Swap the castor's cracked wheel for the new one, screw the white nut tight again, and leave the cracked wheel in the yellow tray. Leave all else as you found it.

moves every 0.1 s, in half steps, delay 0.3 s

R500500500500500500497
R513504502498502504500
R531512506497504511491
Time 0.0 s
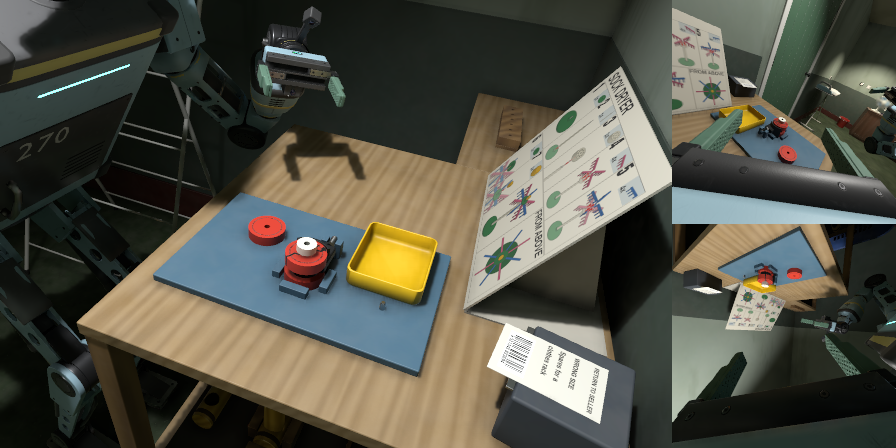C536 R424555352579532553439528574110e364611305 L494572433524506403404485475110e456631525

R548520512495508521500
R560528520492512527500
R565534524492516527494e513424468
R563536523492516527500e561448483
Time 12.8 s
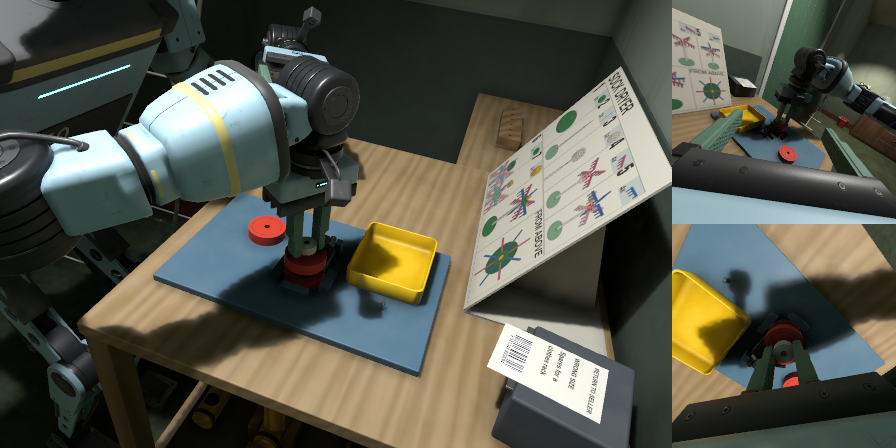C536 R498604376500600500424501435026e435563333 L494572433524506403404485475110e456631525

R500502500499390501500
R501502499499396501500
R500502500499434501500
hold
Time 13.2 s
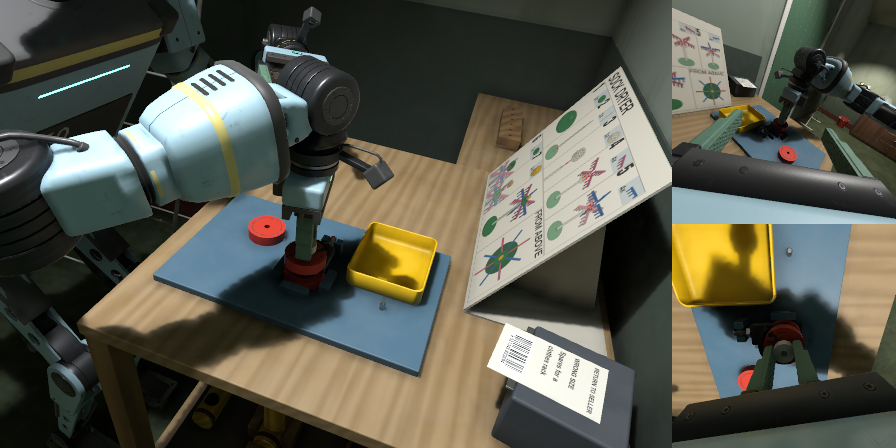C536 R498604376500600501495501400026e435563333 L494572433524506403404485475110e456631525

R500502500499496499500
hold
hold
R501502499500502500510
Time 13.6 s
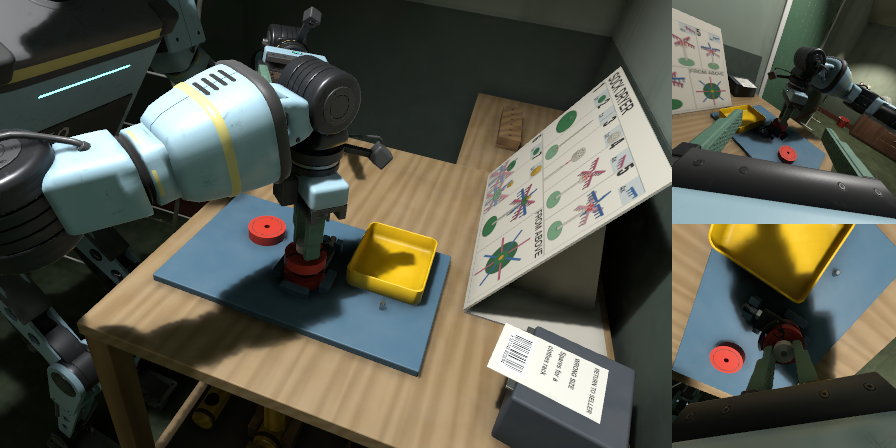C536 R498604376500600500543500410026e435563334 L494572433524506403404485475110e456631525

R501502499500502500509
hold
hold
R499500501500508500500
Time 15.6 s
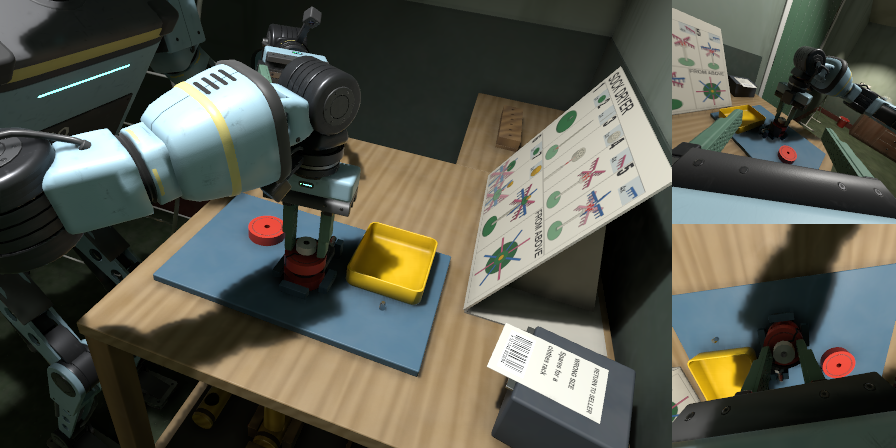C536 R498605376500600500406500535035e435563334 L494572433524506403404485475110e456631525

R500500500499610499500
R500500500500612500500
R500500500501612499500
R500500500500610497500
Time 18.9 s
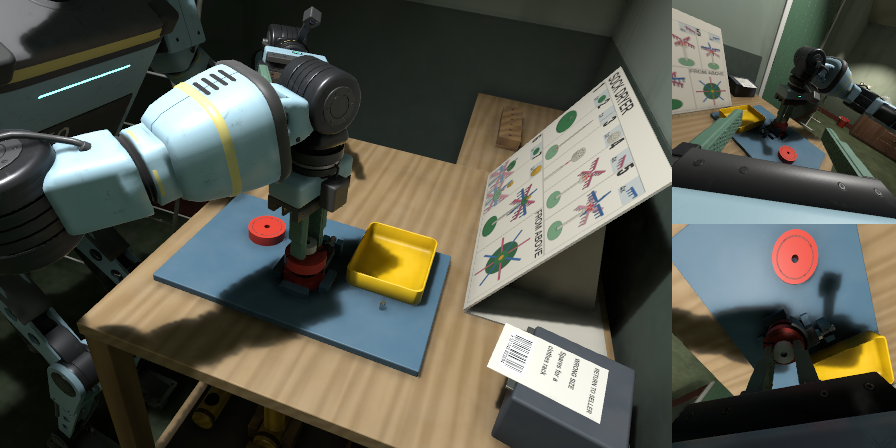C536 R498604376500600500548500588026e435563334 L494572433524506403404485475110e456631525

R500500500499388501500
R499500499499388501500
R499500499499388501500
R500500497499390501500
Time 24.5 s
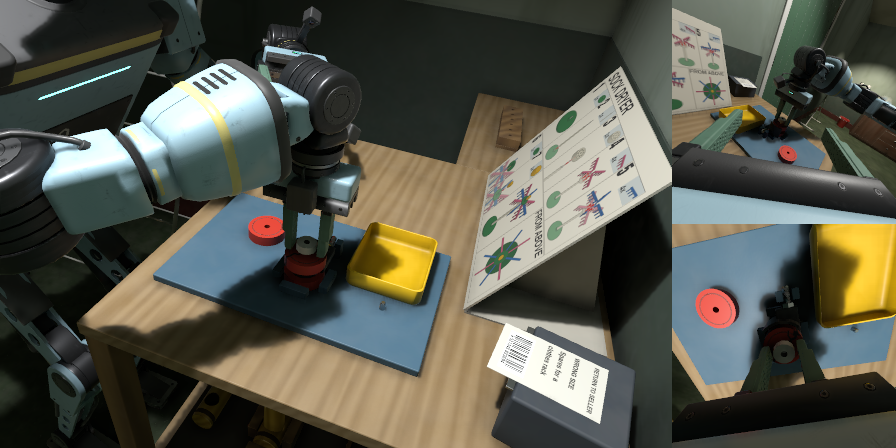C536 R498604376500600500592500461035e435563334 L494572433524506403404485475110e457631525

R500500500500500500465
hold
hold
hold
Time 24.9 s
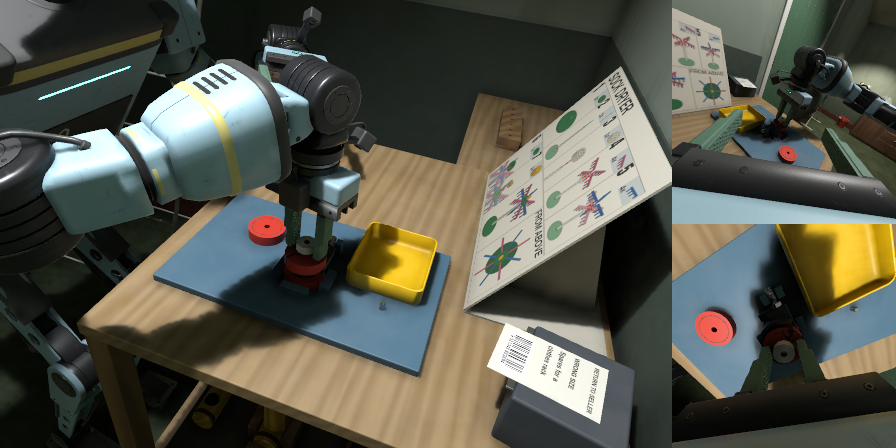C536 R498604376500600500583500444035e435563334 L494572433524506403404485475110e457631525

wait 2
R500500500500454500500
R500500500500408500500
R500500500501390501500
R500500500501390501500
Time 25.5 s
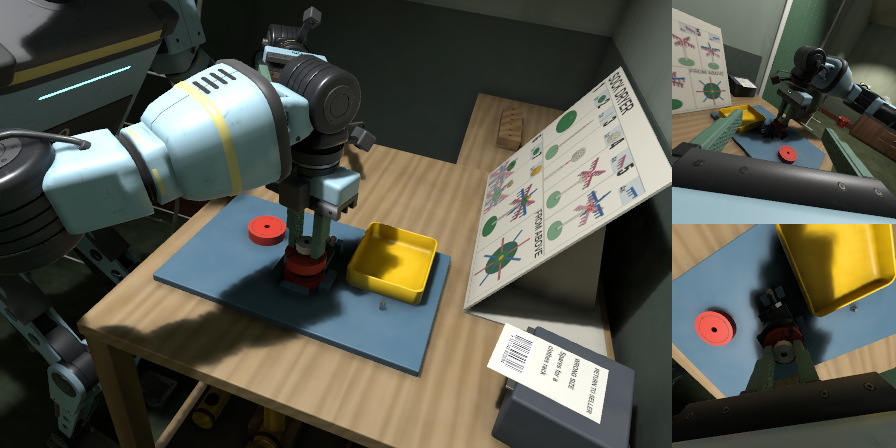C536 R498604376500600500583500444027e435563334 L494572433524506403404485475110e457631525

R499500501500390500500
R499500501500390500500
R500500500499388501500
R500500500499388501500
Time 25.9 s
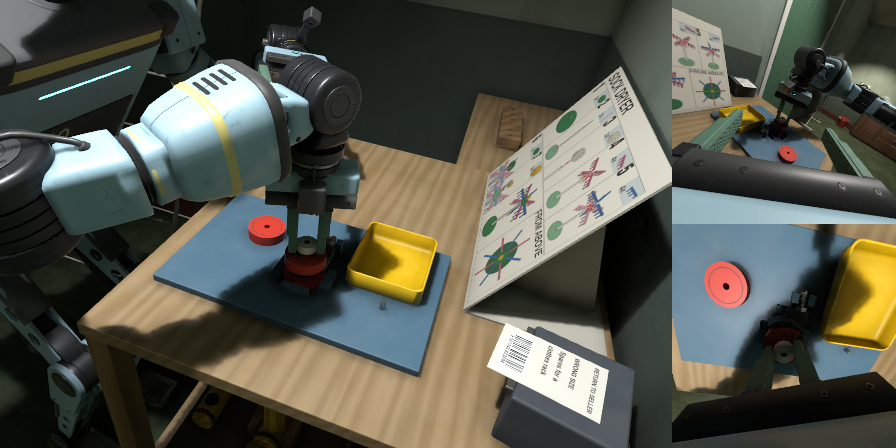C536 R498604376500600500599500515027e435563334 L494572433524506403404485475110e457631525

R500500500499390501500
R499500499499390501500
R499500499499390501500
R499500499500388503500
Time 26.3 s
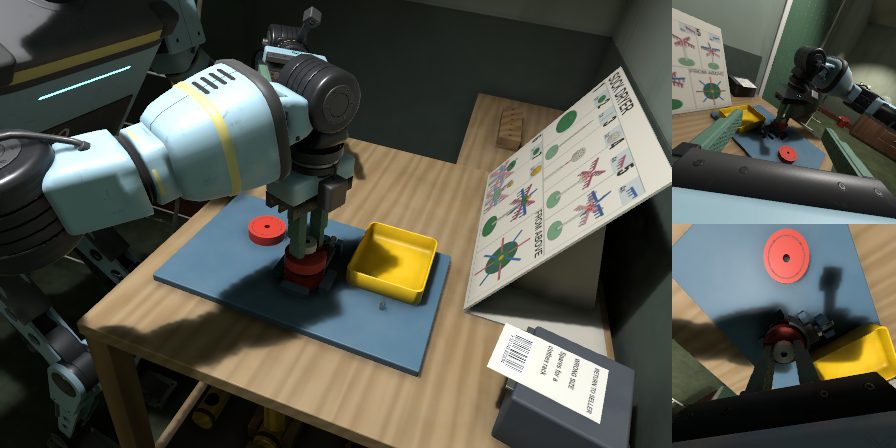C536 R498604376500600500556500583027e435563334 L494572433524506403404485475110e457631525

R499500499500388503500
R499500499499390501500
R499500499499390501500
R500500497499390501500
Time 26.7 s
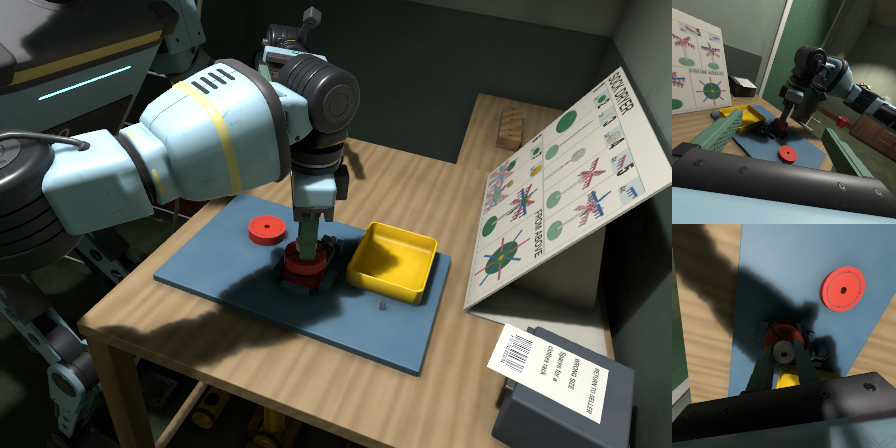C536 R498604376500600500478500598027e435563334 L494572433524506403404485475110e457631525

R500500497499388501500
R500500497500388500500
R501500499500388500500
R501500499499390501500
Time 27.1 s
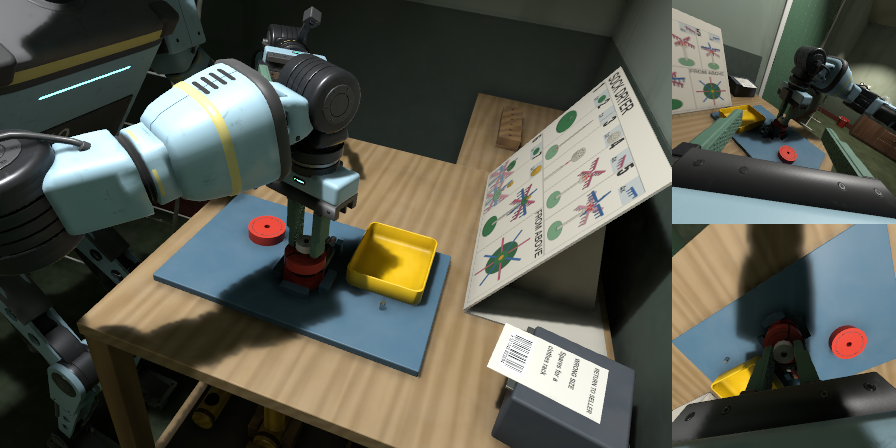C536 R498604376500600500414500551027e435563334 L494572433524506403404485475110e457631525

R500500500497390500500
R500500500499390499500
R500500500500388500500
R501500499500388500500
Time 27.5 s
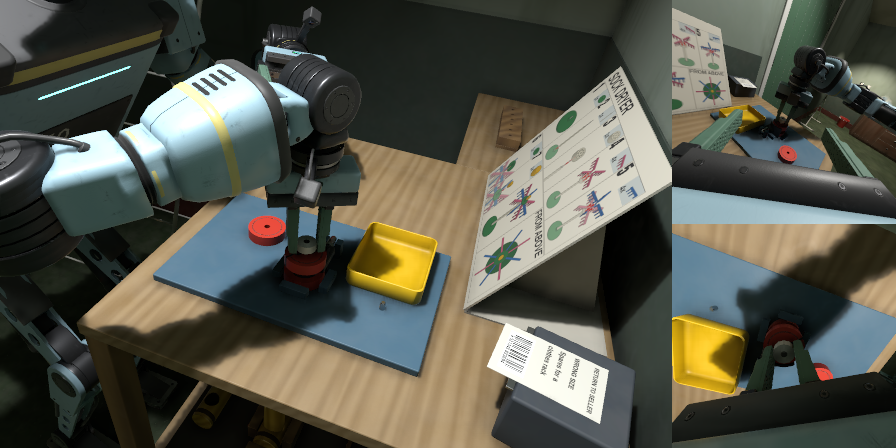C536 R498604376500600501404500471027e435563334 L494572433524506403404485475110e457631525

R500500500499388501500
R500500500499390501500
R500500500500388500500
R500500500500396500500
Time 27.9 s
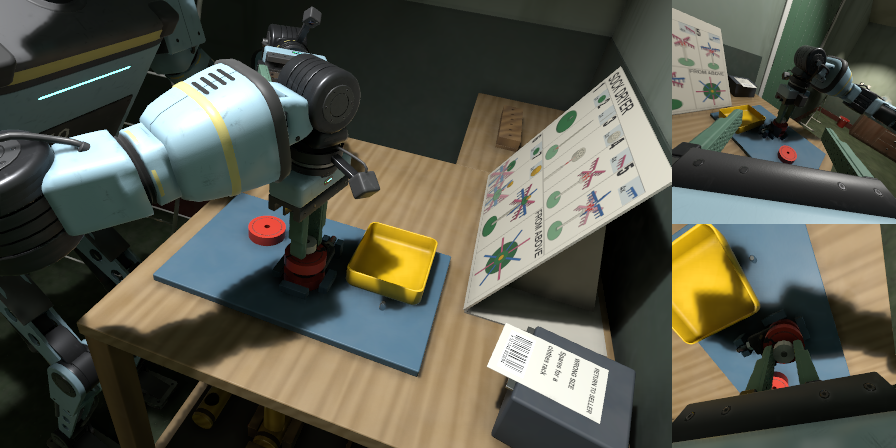C536 R498604376500600500456500410027e435563334 L494572433524506403404485475110e457631525

R500500500500434500500
hold
hold
R500500500500500500500
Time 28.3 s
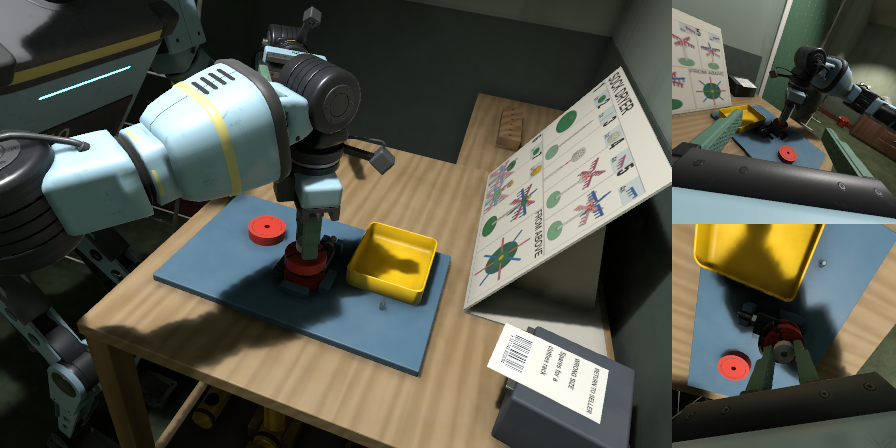C536 R498604376500600500534500406027e435563334 L494572433524506403404485475110e457631525

hold
R500500500500500500510
R500500500500500500508
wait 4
R500500500500508500500
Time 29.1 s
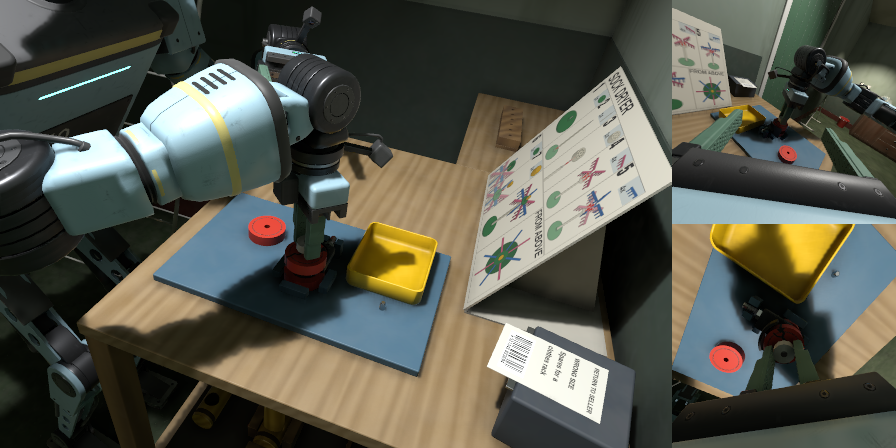C536 R498604376500600500544500410027e435563334 L494572433524506403404485475110e457631525

R500500500500546500500
R500500500500586500500
R500500500500606500500e496492498
R500500500500610500500
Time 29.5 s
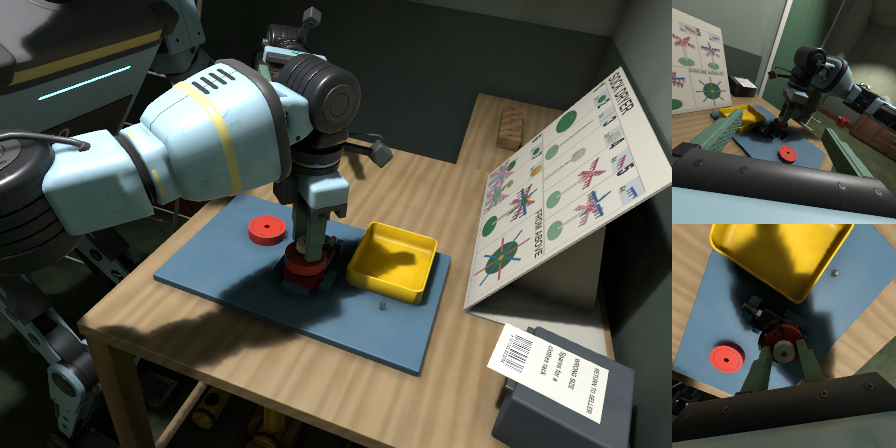C536 R498604376500600500542500409035e435563334 L494572433524506403404485475110e457631525

R500500500499612499500
R500504500500612500500
R500498500501610499500
R500498500501610499500
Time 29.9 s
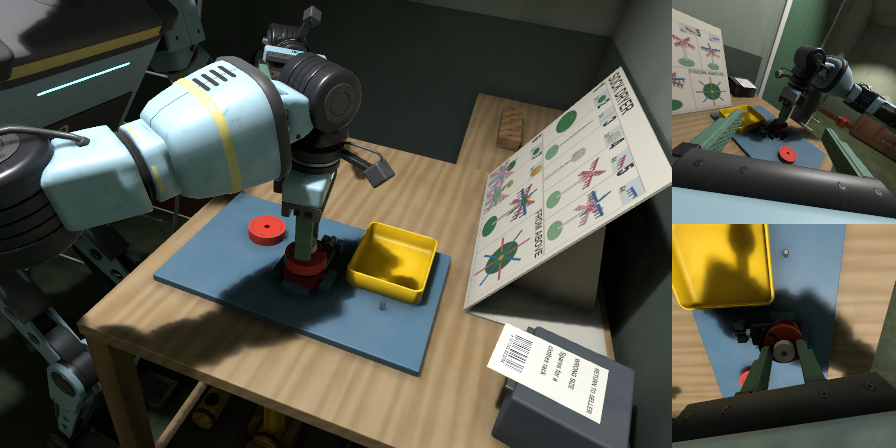C536 R498603376500600500472500404035e435562334 L494572433524506403404485475110e456631525

R500500500499612499500
R500500500499612499500
R500500500500610500500
R500500500501610499500
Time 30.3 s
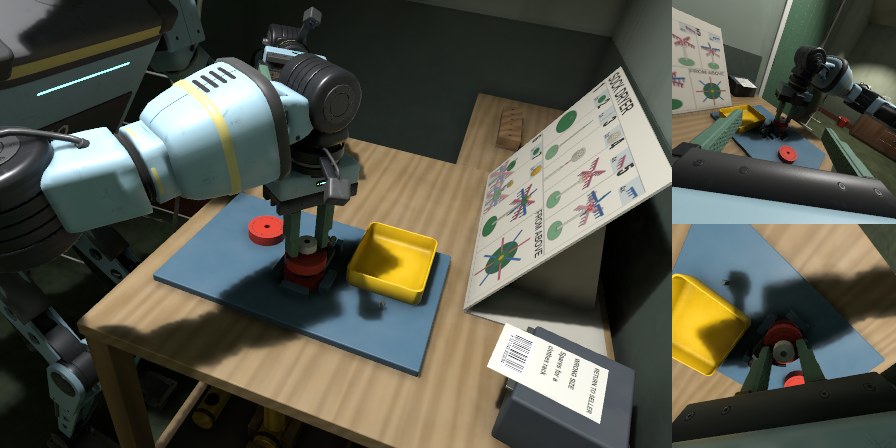C536 R498604376500600500411500455035e435562334 L494572433524506403404485475110e456631525

R500502500501612499500
R500500500500612500500
R500500500500612500500
R499500501499610499500
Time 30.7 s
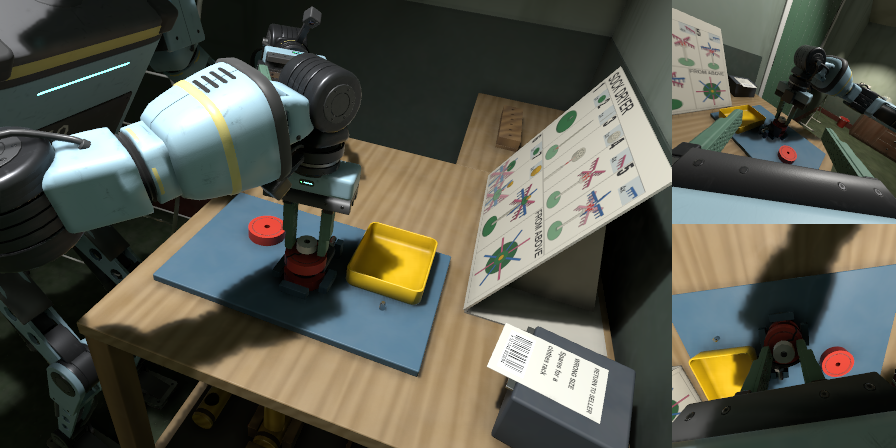C536 R498604376500600500406500535035e435563334 L494572433524506403404485475110e456631525

R500500500499610499500e497494497
R500500500500610500500
R500500500501610499500
R500498500501612499500
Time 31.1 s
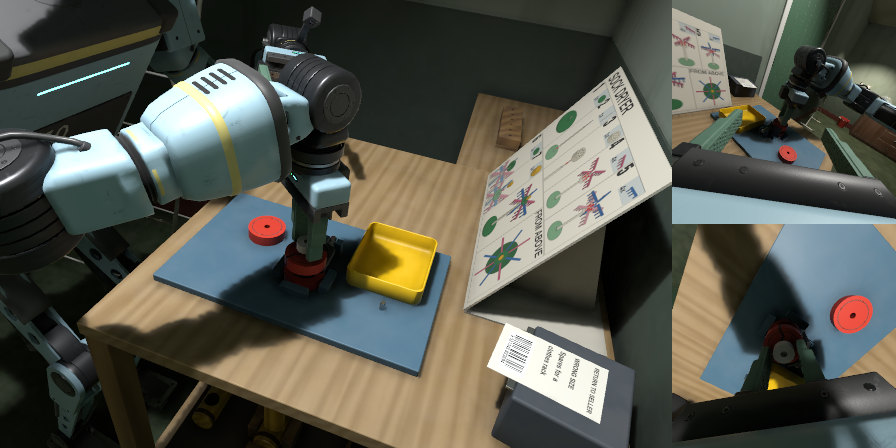C536 R498604376500600500462500592035e435563334 L494572433524506403404485475110e456631525

R500500500500612500500
R500500500500610500500
R500500500499610499500
R500500500499612499500
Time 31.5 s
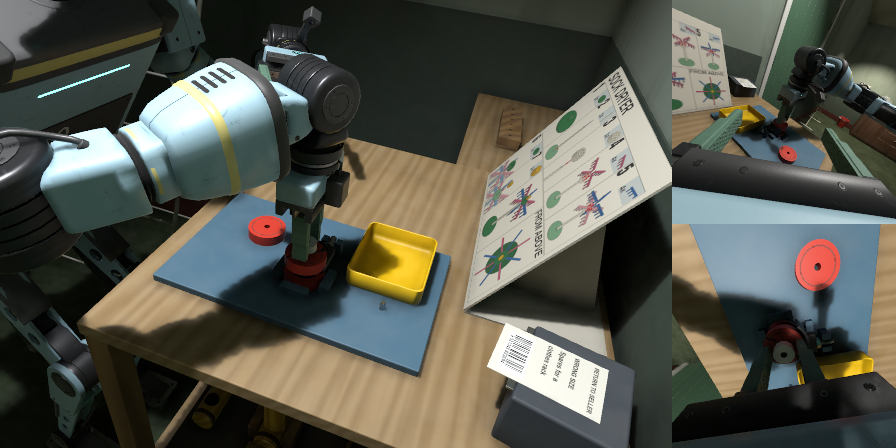C536 R498604376500600500542500591035e435563333 L494572433524506403404485475110e456631525

R500500500500612500500
R500500500501610499500
R500500500500610500500
R500500500500602500500e501494501
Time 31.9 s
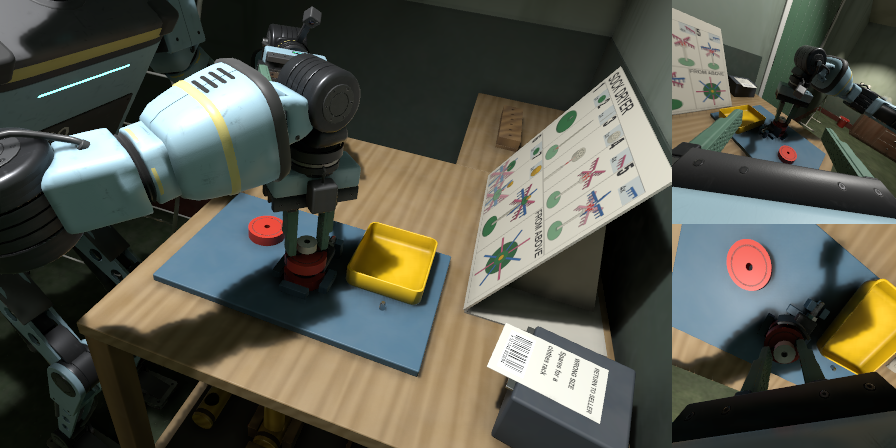C536 R498604376500600500595500531035e435563334 L494572433524506403404485475110e456631525

R500500500500564500500
R500500500500524500500
R500500500
R500500500500500500465
